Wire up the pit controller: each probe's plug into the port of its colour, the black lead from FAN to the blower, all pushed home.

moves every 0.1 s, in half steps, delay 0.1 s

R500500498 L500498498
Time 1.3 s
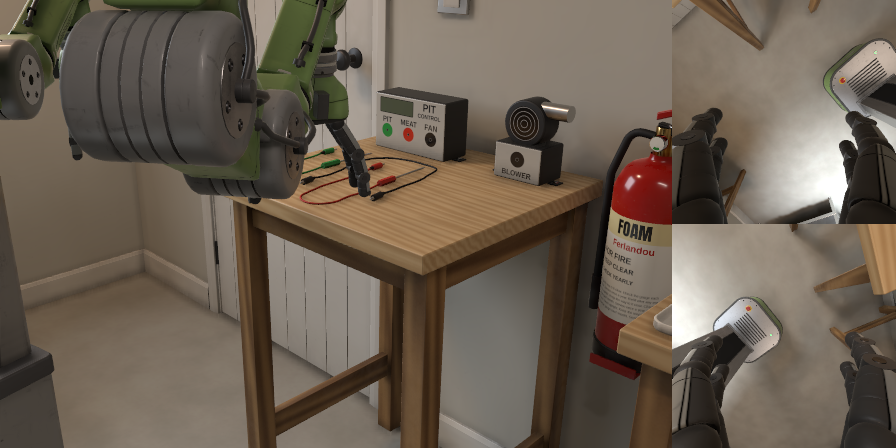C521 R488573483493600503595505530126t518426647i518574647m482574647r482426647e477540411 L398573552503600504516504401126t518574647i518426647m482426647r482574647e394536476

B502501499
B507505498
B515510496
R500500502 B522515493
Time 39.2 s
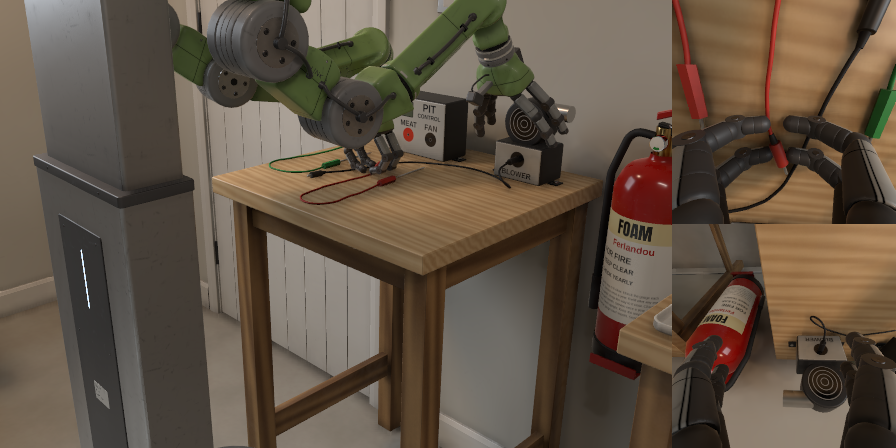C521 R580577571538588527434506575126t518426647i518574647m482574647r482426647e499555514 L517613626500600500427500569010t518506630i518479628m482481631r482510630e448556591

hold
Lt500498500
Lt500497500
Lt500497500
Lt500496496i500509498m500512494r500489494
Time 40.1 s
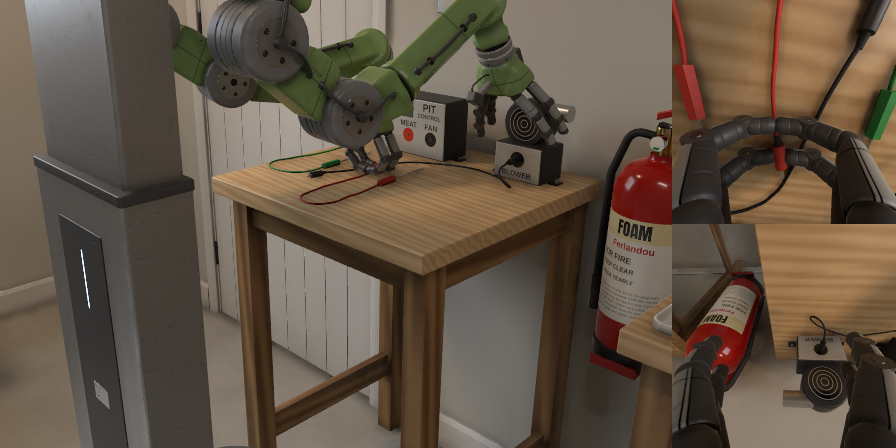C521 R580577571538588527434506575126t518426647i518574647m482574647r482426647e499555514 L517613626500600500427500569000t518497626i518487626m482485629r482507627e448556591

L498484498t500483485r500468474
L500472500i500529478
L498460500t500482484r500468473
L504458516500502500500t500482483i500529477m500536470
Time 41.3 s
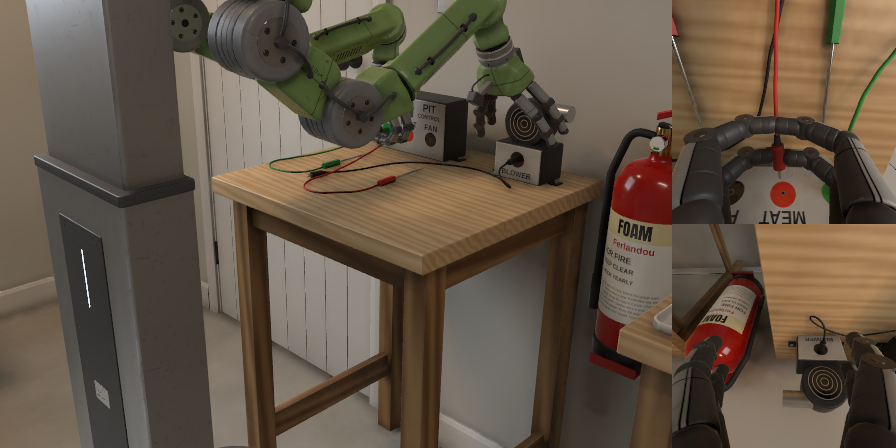C521 R580577571538588527434506575126t518426647i518574647m482574647r482426647e499555513 L526603647499600499433500574000t518496628i518487627m482484630r482505628e462547605

hold
hold
hold
hold
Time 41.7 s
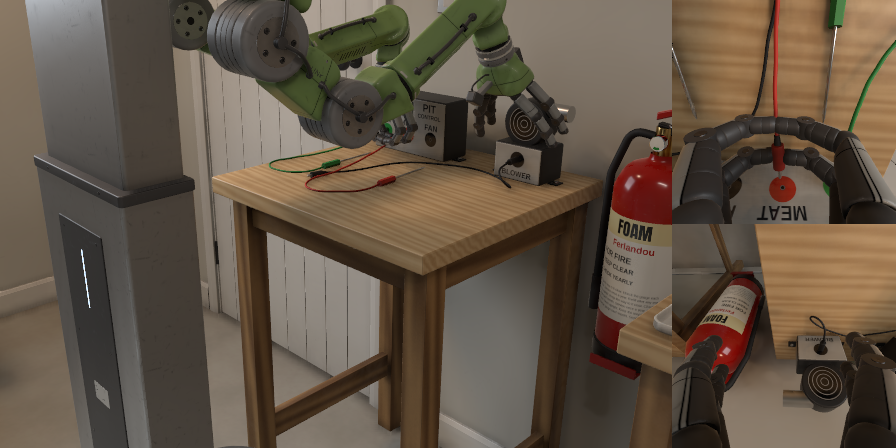C521 R580577571538588527434506575126t518426647i518574647m482574647r482426647e499555513 L528604648500600500433500574000t518496628i518487627m482484630r482505628e463546606

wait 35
Lr500467470
hold
hold
hold
hold
hold
hold
hold
L498498498
hold
hold
hold
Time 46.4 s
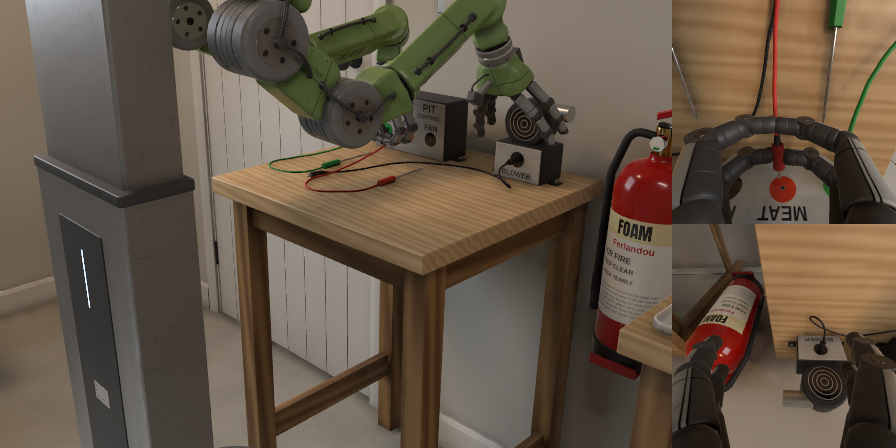C521 R580577571538588527434506575126t518426647i518574647m482574647r482426647e499555513 L528604648500600500433500574000t518496628i518487627m482484630r482505628e463546606

hold
hold
hold
hold
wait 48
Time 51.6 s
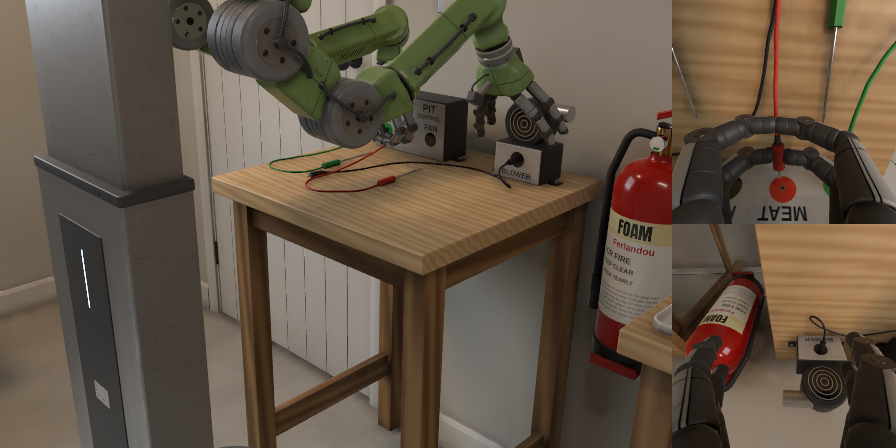C521 R580577571538588527434506575126t518426647i518574647m482574647r482426647e499555513 L528604648500600500433500574000t518496628i518487627m482484630r482506628e463546606

hold
hold
hold
hold
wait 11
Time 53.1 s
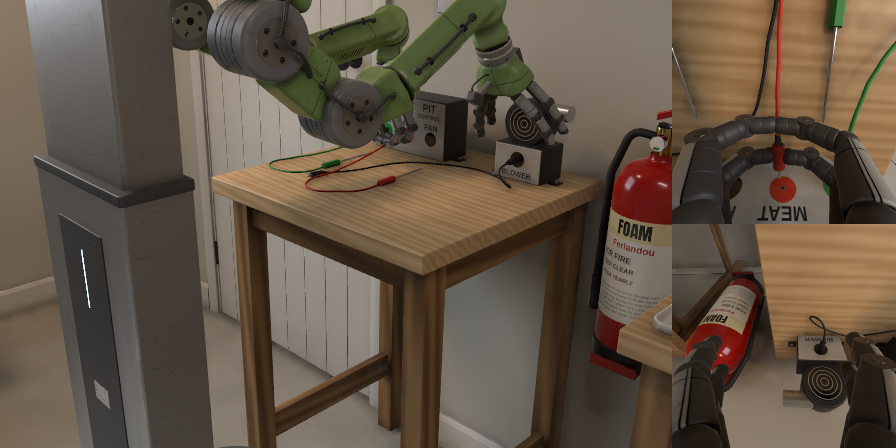C521 R580577571538588527434506575126t518426647i518574647m482574647r482426647e499555513 L528604648500600500433500574000t518496628i518487627m482484630r482506628e463546606

hold
hold
hold
hold
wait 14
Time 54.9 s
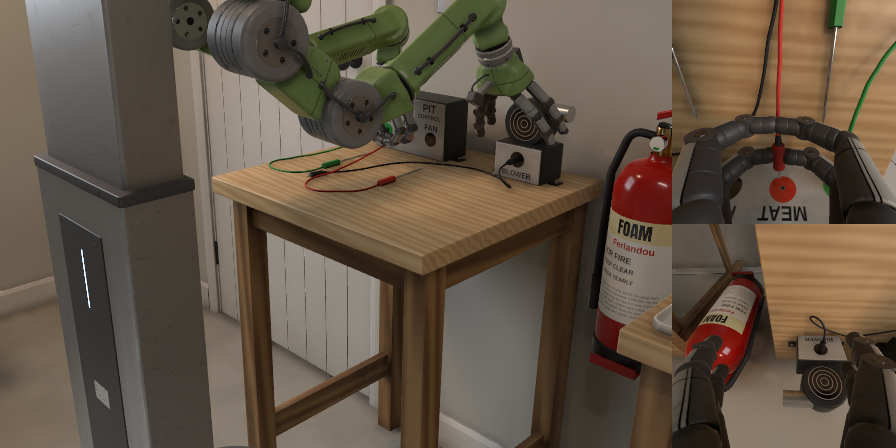C521 R580577571538588527434506575126t518426647i518574647m482574647r482426647e499555513 L528604648500600500433500574000t518496628i518487627m482484630r482506628e463546606

hold
hold
hold
hold
hold
hold
Lm500537469
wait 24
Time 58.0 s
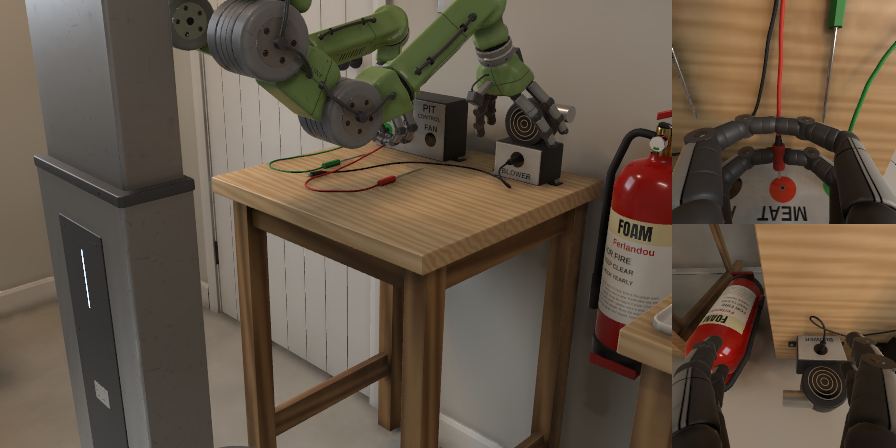C521 R580577571538588527434506575126t518426647i518574647m482574647r482426647e499555513 L528604648500600500433500574000t518496628i518487627m482485630r482506628e463546606

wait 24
Lm500537469
hold
hold
Lr500466469
hold
hold
hold
hold
hold
hold
hold
hold
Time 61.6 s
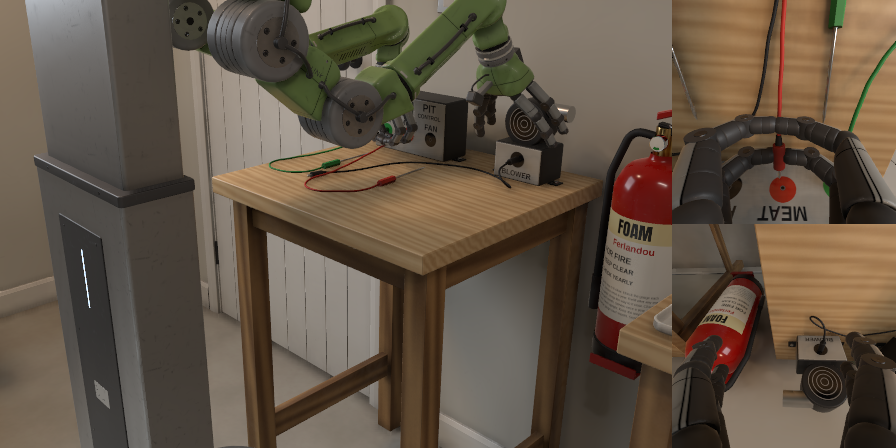C521 R580577571538588527434506575126t518426647i518574647m482574647r482426647e499555513 L528604648500600500433500574000t518496628i518487628m482485630r482506629e463546606

hold
hold
Lr500466468
hold
hold
hold
hold
hold
hold
hold
hold
hold
hold
hold
hold
hold
hold
hold
Lt501481481
hold
Li500531475
Lt500481481
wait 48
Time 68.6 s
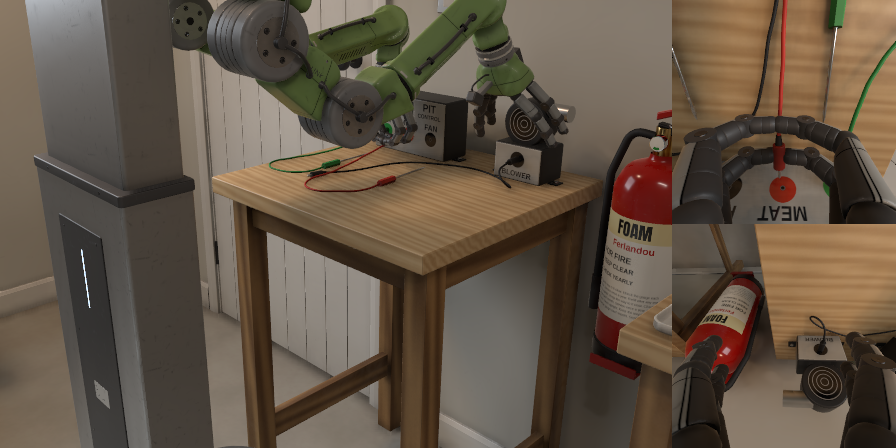C521 R580577571538588527434506575126t518426647i518574647m482574647r482426647e499555513 L528604648500600500433500574000t519496628i518487628m482485630r482506629e463546606

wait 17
Lm500537469
hold
hold
hold
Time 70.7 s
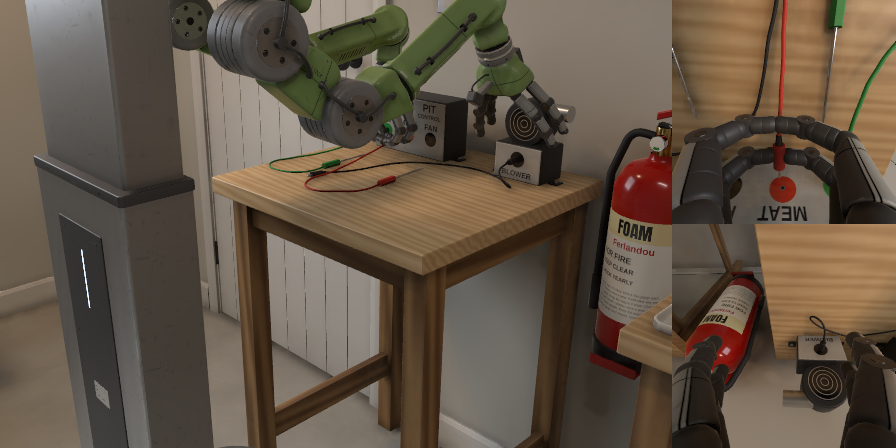C521 R580577571538588527434506575126t518426647i518574647m482574647r482426647e499555513 L528604648500600500433500574000t519496628i518487628m482485630r482506629e463546606

hold
hold
hold
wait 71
L501500506498502500500
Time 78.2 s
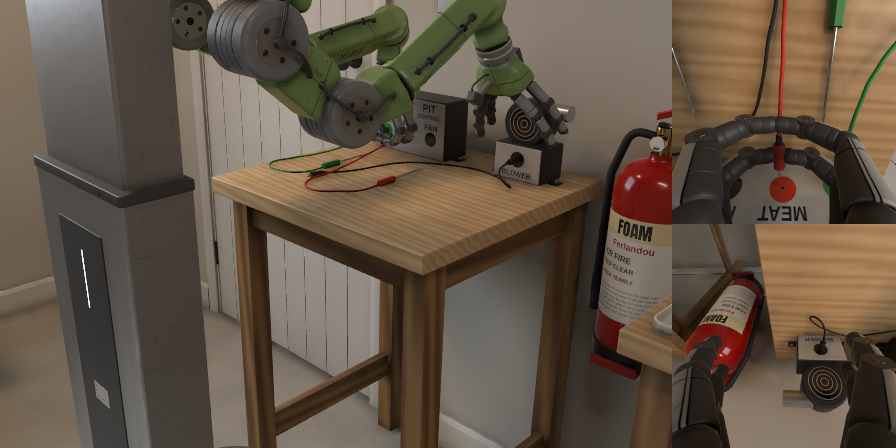C521 R580577571538588527434506575126t518426647i518574647m482574647r482426647e499555513 L528604648500600500433500574000t519496628i518487628m482485630r482506629e463546606

L506500513496504503500
L508500517496504503500
L510500517498504502500
L510500515
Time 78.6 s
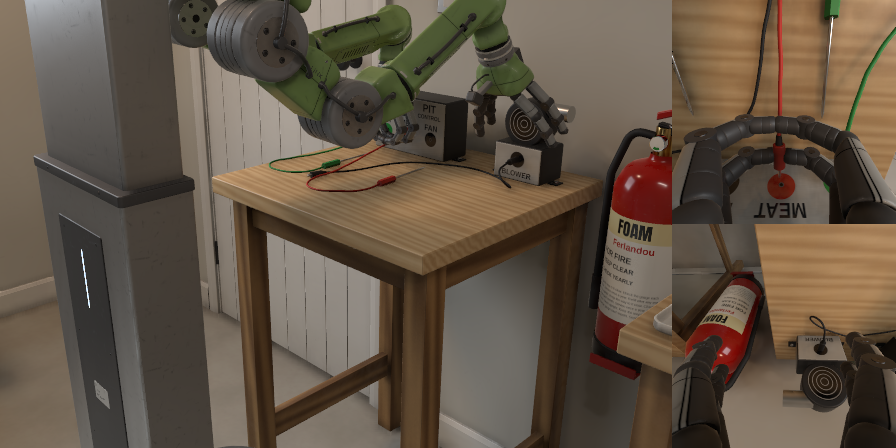C521 R580577571538588527434506575126t518426647i518574647m482574647r482426647e499555513 L529604650498600498435500576000t519496628i518487628m482485630r482506629e466544608

L512496513
L510496511
L510496511
L514496512502500498500
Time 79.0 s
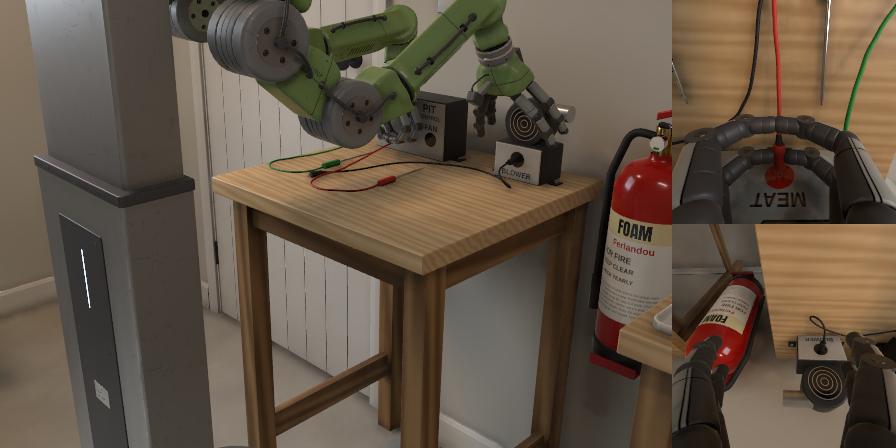C521 R580577571538588527434506575126t518426647i518574647m482574647r482426647e499555513 L532604653497600498436500576000t519496628i518487628m482485630r482506629e469541611

L516496514
L516496516
L519496520502498498500
hold
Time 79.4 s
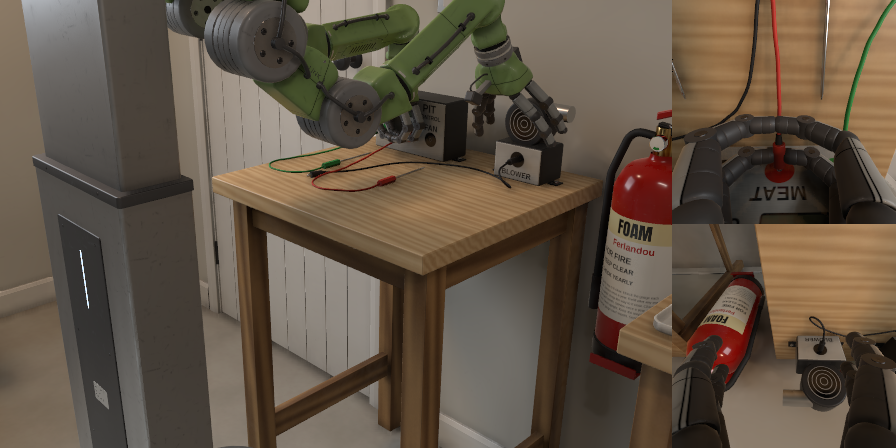C521 R579576570539588528434506575126t518426647i518574647m482574647r482426647e499555514 L533604654498600498436500577000t519496628i518487628m482485629r482506629e471539613

L518494518
hold
L518494516500498498500
hold
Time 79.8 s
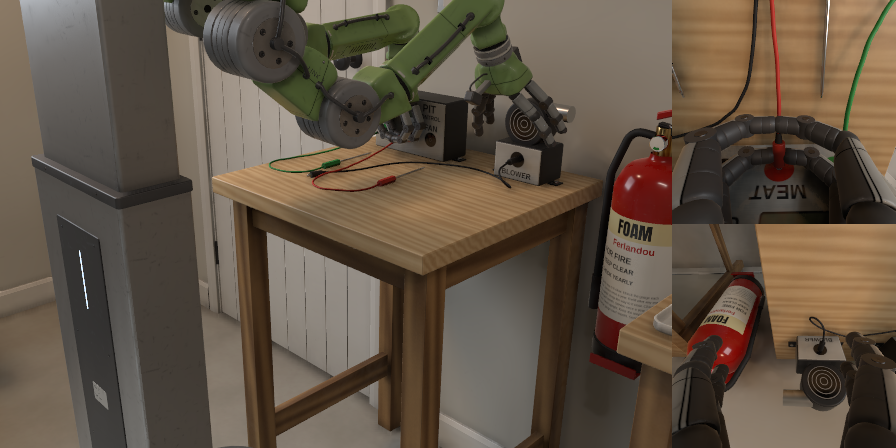C521 R579576570539588528434506575126t518426647i518574647m482574647r482426647e499555514 L533604655498600499436500577000t519496628i518487628m482485630r482506629e471539612

hold
L521494519
L523494521
hold
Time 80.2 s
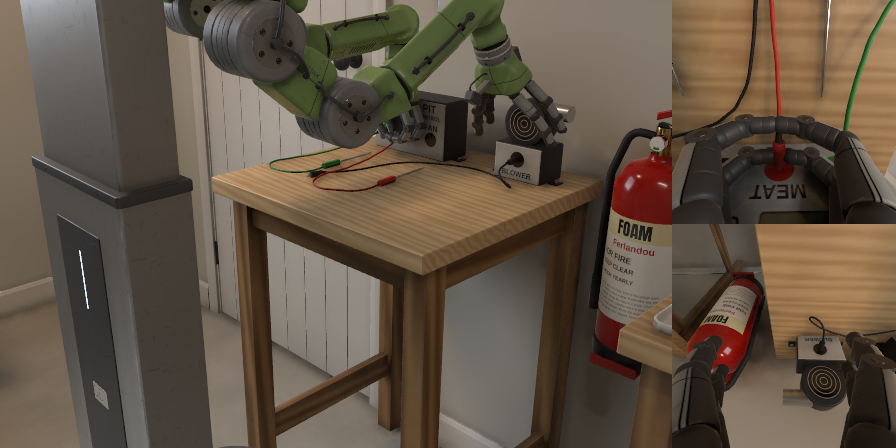C521 R579576570539588528434506575126t518426647i518574647m482574647r482426647e499555514 L533604655499600500436500577000t519496628i518487628m482485629r482506629e471539613

hold
hold
L525492523
L527492525
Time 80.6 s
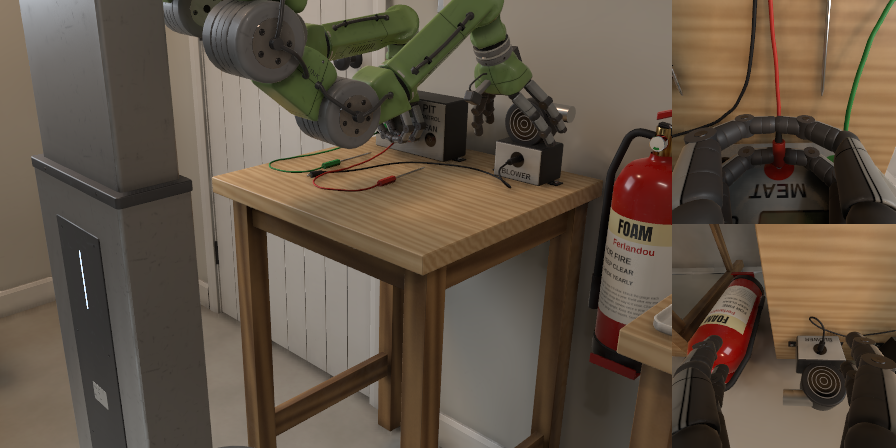C521 R579576570539588528434506575126t518426647i518574647m482574647r482426647e499555514 L533604655499600500436500577000t519496628i518487628m482485629r482506629e471539612

hold
hold
hold
hold
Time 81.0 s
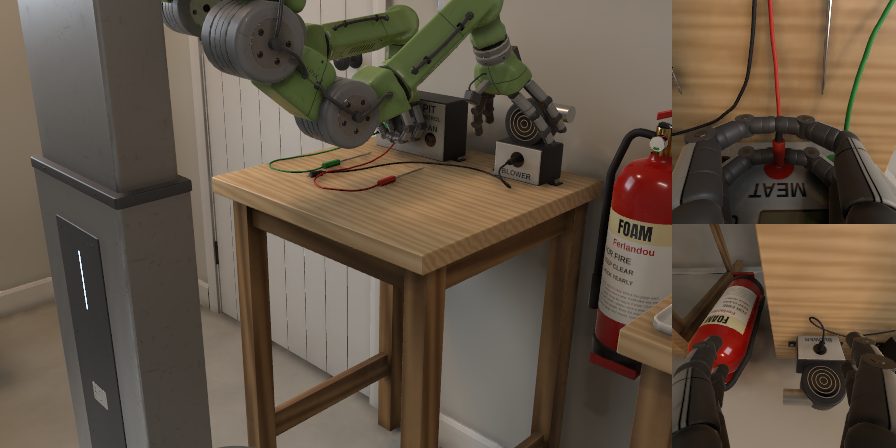C521 R579576570539588528434506575126t518426647i518574647m482574647r482426647e499555514 L534604655500600501436499577000t519496628i518487628m482485629r482506629e471539613

hold
L530490526
L532490528
L507508507498500500500
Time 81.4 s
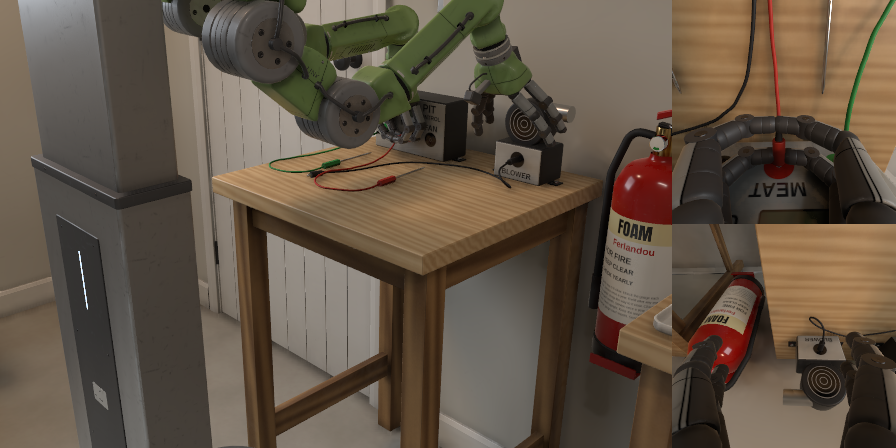C521 R579576570539588528434506575126t518426647i518574647m482574647r482426647e499555514 L534604655500600501436499576000t519496628i518487628m482485629r482506629e471540613

L505506507498500502500
hold
Lr500467469
hold
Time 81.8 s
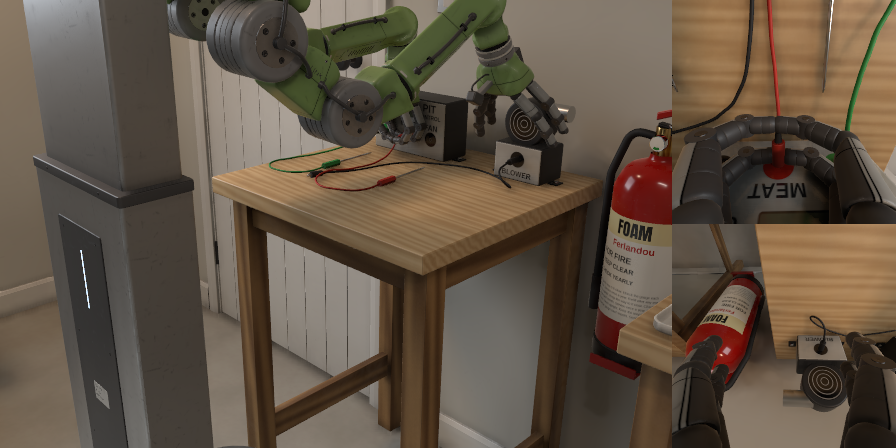C521 R580577571538588527434506575126t518426647i518574647m482574647r482426647e499555514 L534605656502600503435499576000t519496628i518487628m482485629r482506628e469542611

L507504507
Lt500487487i500526482m500532477r500473478
Lt500505498i500511494m500515491r500492493
Lt500521503i500495502m500498500r500512501
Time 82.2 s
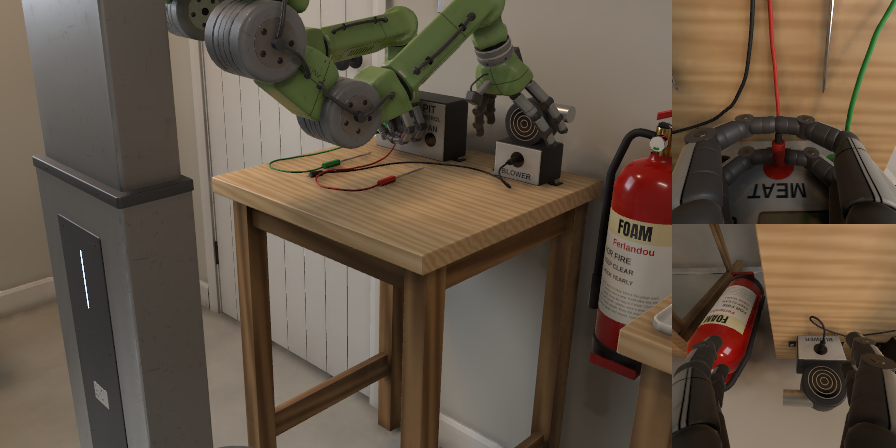C521 R579576570539588527434506575126t518426647i518574647m482574647r482426647e499555514 L534605656502600503435499576000t519496628i518487628m482485630r482506628e470541611

Lt500525505i500490503m500493501r500516502
Lt500525506i500489504m500492501r500517503
Lt499523505r500514502
Lt499523506m500498500r500509501
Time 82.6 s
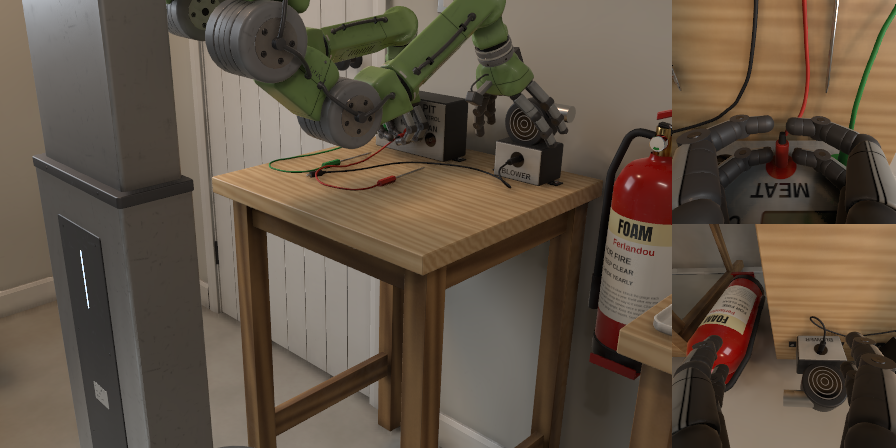C521 R580576570538588527434506575126t518426647i518574647m482574647r482426647e499555514 L535605655503600502435500576013t519510625i518481630m482480630r482519630e470541611

L501502508t500506502r500506501
Lt500494500m500501500r500504501
Lt501491499r500502501
Lt500494499
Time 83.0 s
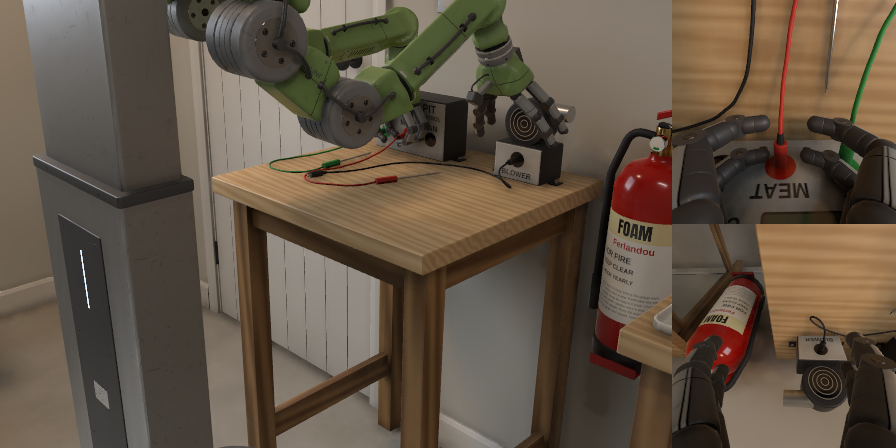C521 R580576570538588527434506575126t518426647i518574647m482574647r482426647e499555514 L534605655502600504435498576030t518525631i518479630m482478630r482525631e469542611

Lr500500501
L501500504493502505500
L500498498491500505500r500499500
L499496496489498508500
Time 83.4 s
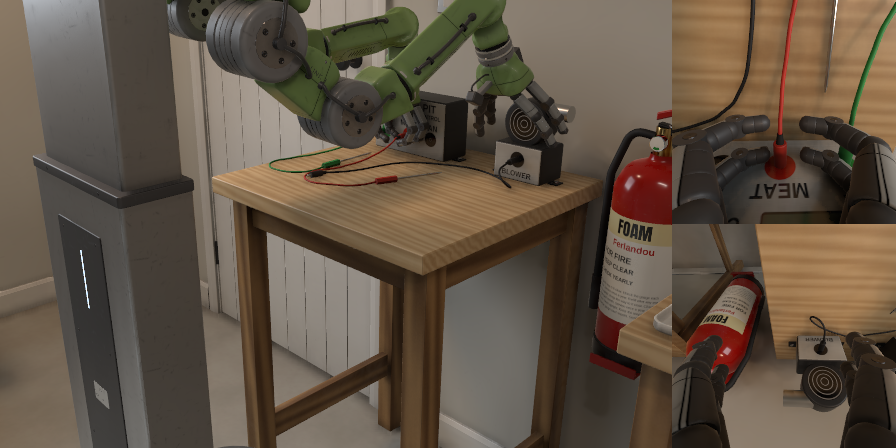C521 R580577570538588527434506575126t518426647i518574647m482574647r482426647e499555514 L534605655502600504435498576027t518522631i518479630m482478630r482525631e469542611

L499496492489498508500r500498499
L499496494493498505500r500497499
hold
Lr500498500
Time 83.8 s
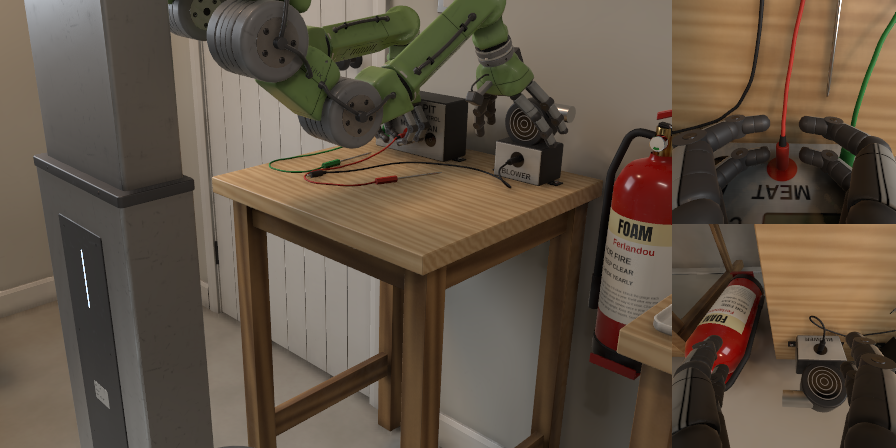C521 R580577571538588527434506575126t518426647i518574647m482574647r482426647e499555514 L534605654500600500433500574026t518521631i518479630m482478630r482523631e470540611

hold
hold
L497494496
L497492492t500499500i500501500m500501500r500498500
Lt500496500i500505500m500505500r500495500
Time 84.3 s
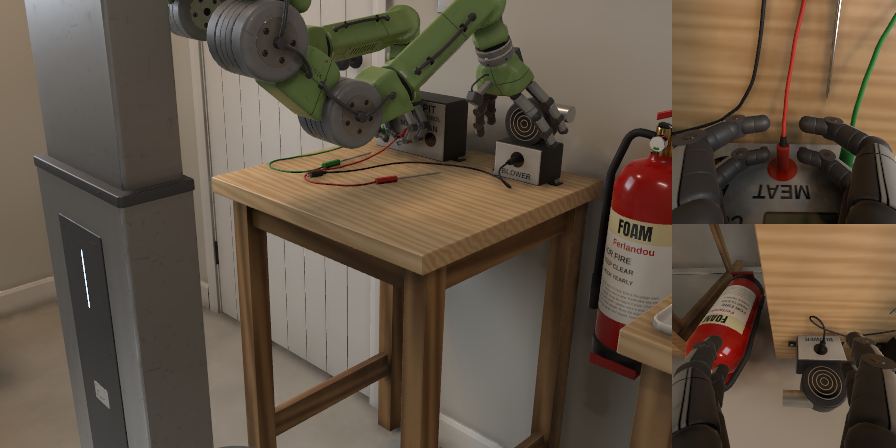C521 R580577571538588527434506575126t518426647i518574647m482574647r482426647e499555513 L534604654499600499433500574026t518521631i518479630m482478630r482522631e470540611

Lr500495500
L496498497t500496500i500505500m500505500r500495500
Lt500497500i500505500m500505500r500495500
Lt500497500i500505500m500505500r500495500
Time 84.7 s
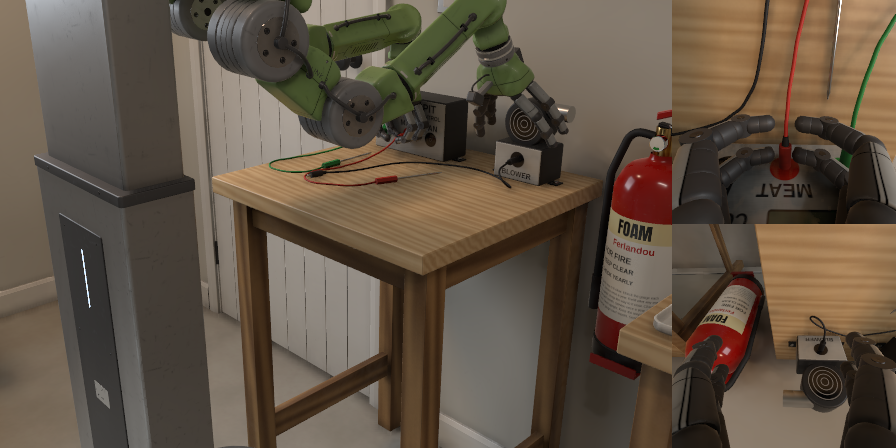C521 R580577571538588527434506575126t518426647i518574647m482574647r482426647e499555513 L534604653498600498433500574017t518517631i518484630m482484630r482516631e470540611

Lt500497500i500505500m500505500r500495500
Lt500497500i500505500m500505500r500501500
Lt500496500i500505500m500500501r500501499
Lt500496500i500505500m500499500
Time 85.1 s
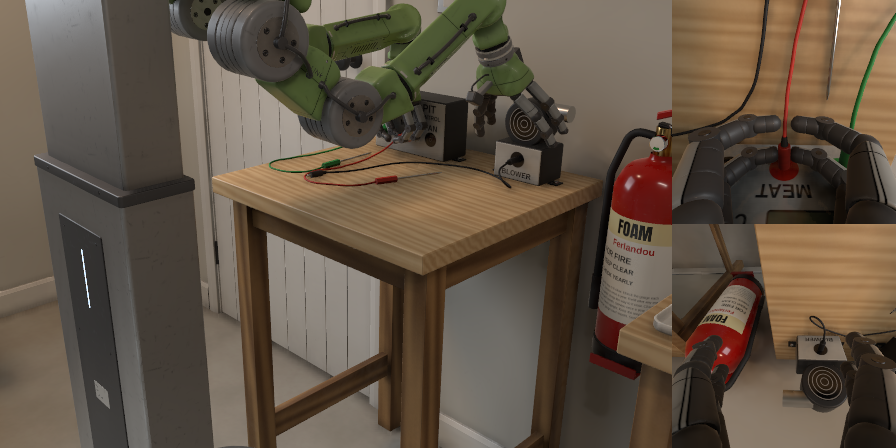C521 R580577571538588527434506575126t518426647i518574647m482574647r482426647e499555513 L534604653498600498433500574007t518513631i518490630m482488631r482514631e471540611

Lt500496500i500505500
Lt500496500i500504500
Lt500496500
Lt500496500i500504500
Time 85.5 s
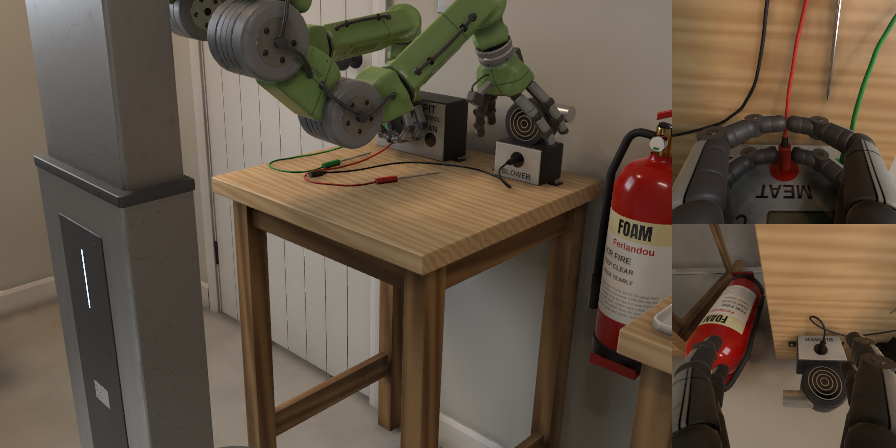C521 R580577571538588527434506575126t518426647i518574647m482574647r482426647e499555513 L534604653498600498433500574000t518508631i518495631m482487631r482515630e471540611

Lt500496500i500505500
Lt500495499
Lt500496497i500506496m500505498r500495498
Lt500485488i500521483m500521487r500479488
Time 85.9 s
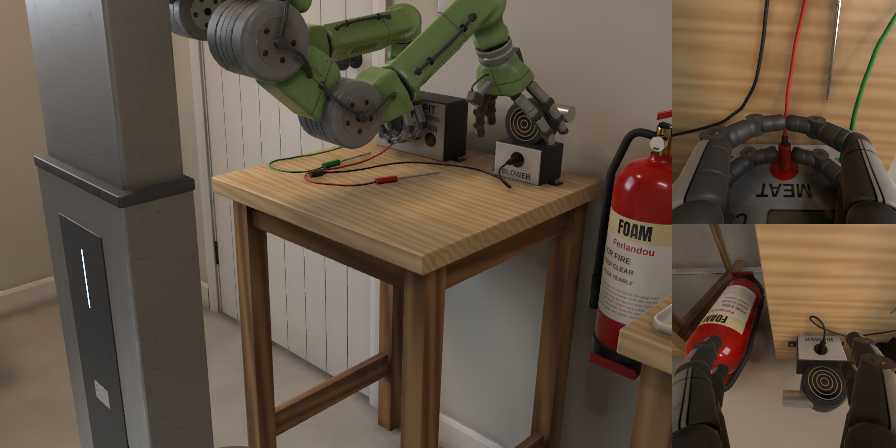C521 R580577571538588527434506575126t518426647i518574647m482574647r482426647e499555513 L534604653498600498433500574000t518507633i518495633m482487631r482515630e471539611

Lt500477479i500532468m500531474r500469475
Lt500474474i500536460m500534468r500466469
L502496502
L507494507t501474474m500533470r500467471
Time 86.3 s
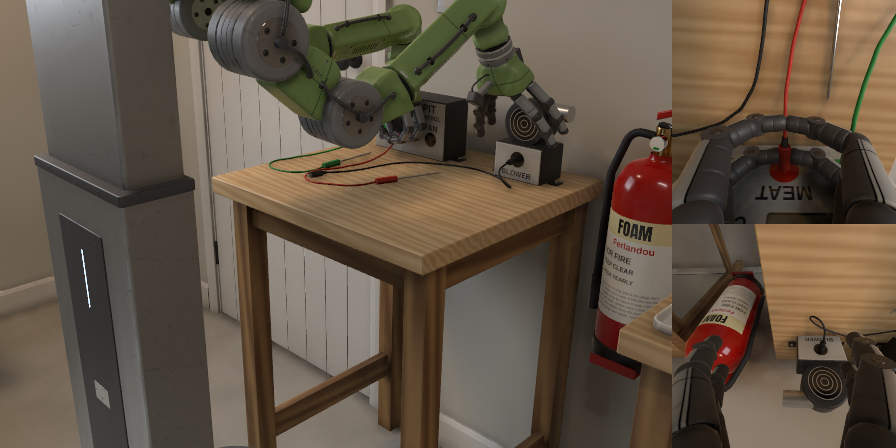C521 R580577571538588527434506575126t518426647i518574647m482574647r482426647e499555513 L534604653498600498433500574000t518507632i518496632m482490629r482512629e471540611

L513492510
L518492516t501474475i500535462
Lt499475477
Li500534464
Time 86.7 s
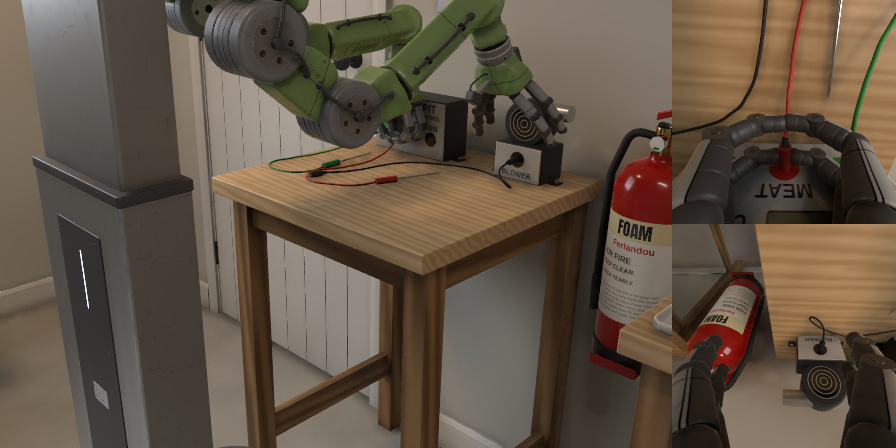C521 R579576570539588527434506575126t518426647i518574647m482574647r482426647e499555513 L534604654499600499433500574000t520505630i518497630m482490629r482512629e472539612

L514492512
hold
hold
L511492509
L507492505
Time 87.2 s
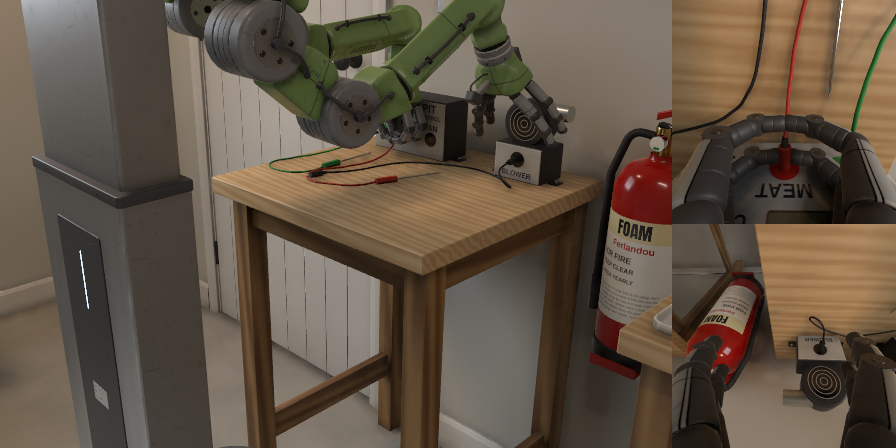C521 R579576570539588527434506575126t518426647i518574647m482574647r482426647e499555514 L535604654499600500433500574000t519505630i518496631m482490629r482512628e472539612

L504492501
L499494496
L499494496
hold
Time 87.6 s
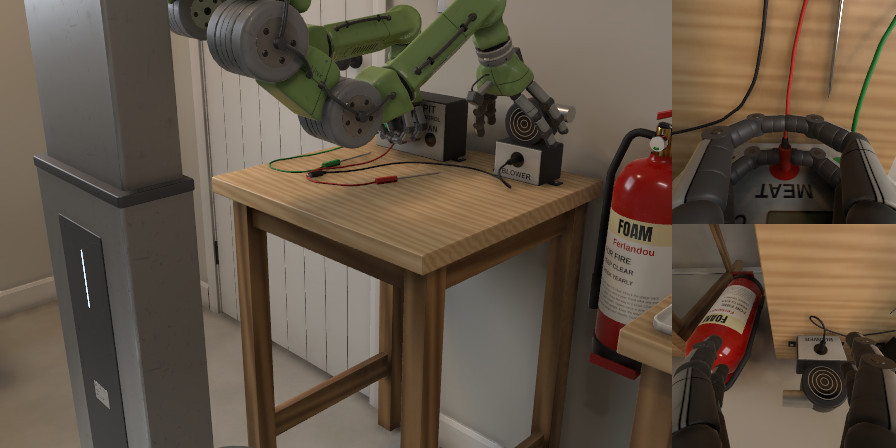C521 R580577571538588527434506575126t518426647i518574647m482574647r482426647e499555514 L534604654499600499433500574000t519505630i518496631m482491629r482512629e471540611

hold
Lt499478479i500533466m500531473r500468474
Lt499489489i500520482m500520486r500479486
Lt500507498i500496496m500500498r500498498
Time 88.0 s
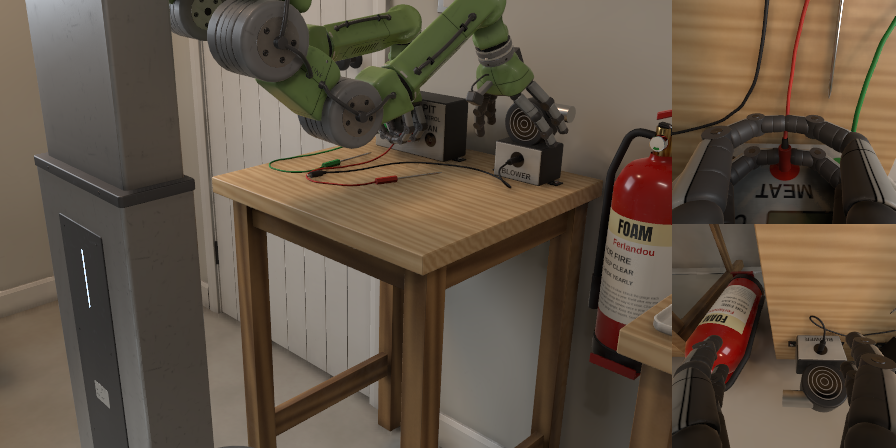C521 R580577571538588527434506575126t518426647i518574647m482574647r482426647e499555513 L534604653499600499433500574000t518505630i518496631m482491629r482512629e471540611

Lt500516502i500483500m500488502r500509502
Lt500517503i500482502m500487502r500510502
Lt500511502i500486503m500488502r500510502
Lt500503499m500495501r500504501
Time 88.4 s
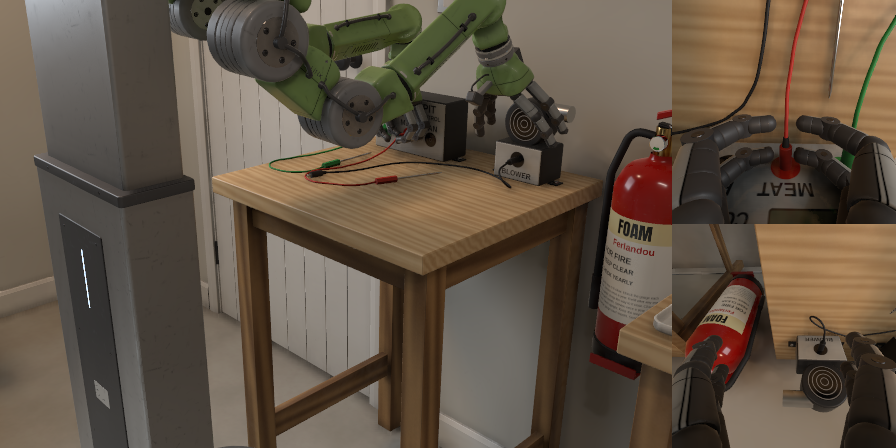C521 R580577571538588527434506575126t518426647i518574647m482574647r482426647e499555513 L535604653499600499433500574023t518521632i518482630m482480631r482520631e471539611

Lm500499500
Lm500501500r500499500
hold
L496494499
L493484495
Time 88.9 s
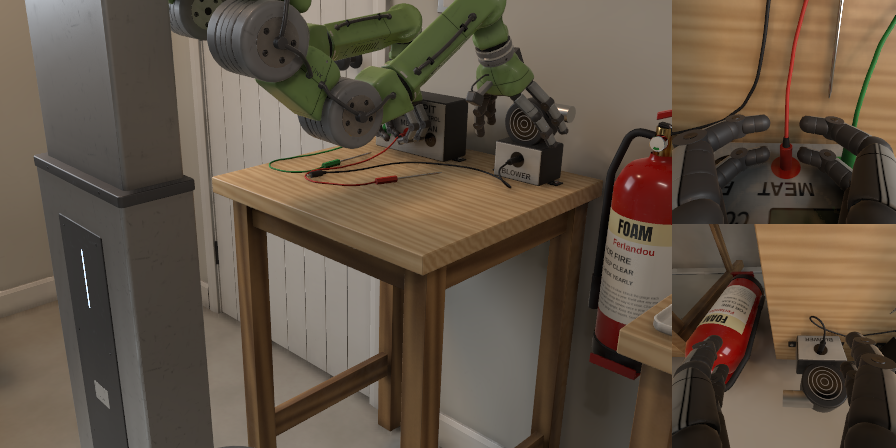C521 R580577571538588527434506575126t518426647i518574647m482574647r482426647e499555513 L534604653499600498433500574027t518522631i518479631m482478631r482522631e471539611

L486472488500496500500
L477460481502488498500
L471460476503474496500t500504500i500495500m500496500r500504500
L466470472503454492500t500506500i500494500m500494500r500506500
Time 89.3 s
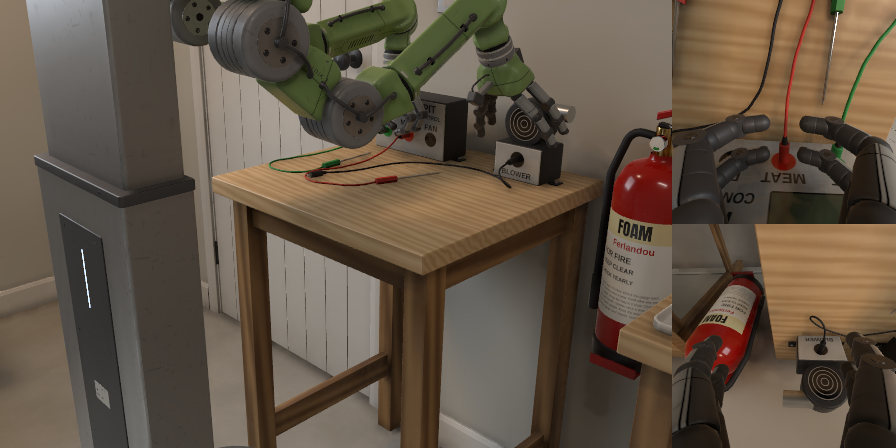C521 R580577571538588527434506575126t518426647i518574647m482574647r482426647e499555513 L531597651500600500428500570027t518522631i518479631m482478631r482522631e468540609

L464484470504438487500t500505500
L464492472504430485500
L466496472502426484500
L466496472499424480500
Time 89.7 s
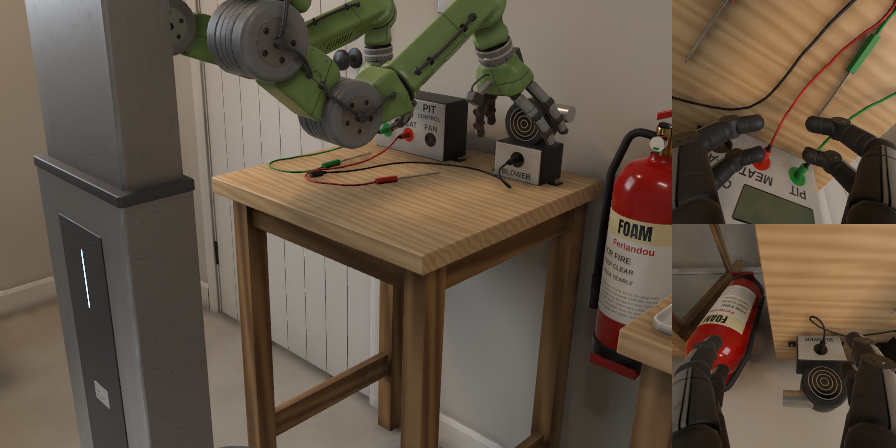C521 R580577571538588527434506575126t518426647i518574647m482574647r482426647e499555513 L524594645509599505405507530038t518528631i518473631m482472631r482528631e456545601

L466496472497424480500e442526461
L464498472495424480500e447522463
L464500472493424481500e447518465
L466500472489424481500
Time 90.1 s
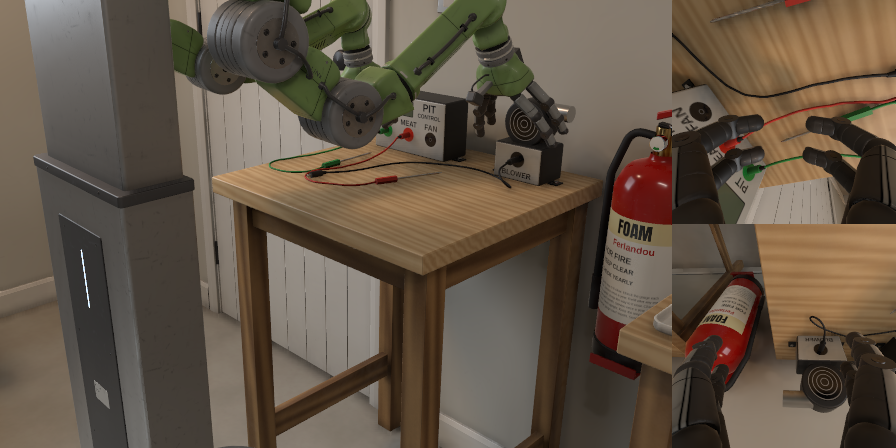C521 R580577571538588527434506575126t518426647i518574647m482574647r482426647e499555514 L517593639520597512406522473039t518528631i518473631m482472631r482528631e443550592

L466500470486426484500
L464502470484426488500
L464504470481424490500
L466506470479424495500
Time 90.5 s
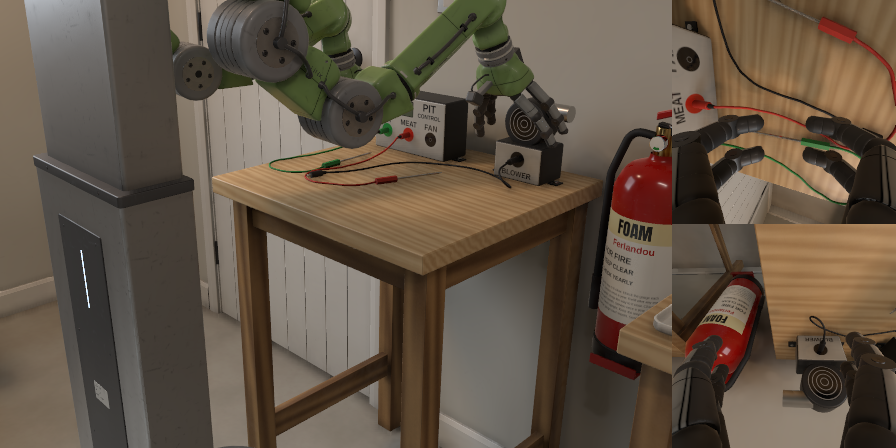C521 R580577571538588527434506575126t518426647i518574647m482574647r482426647e499555514 L510593633523596514439525425039t518528631i518473631m482472631r482528631e433552585

L466508470478424501500
L466510470476426505500
L464512472477426509500
L464512472480426515500
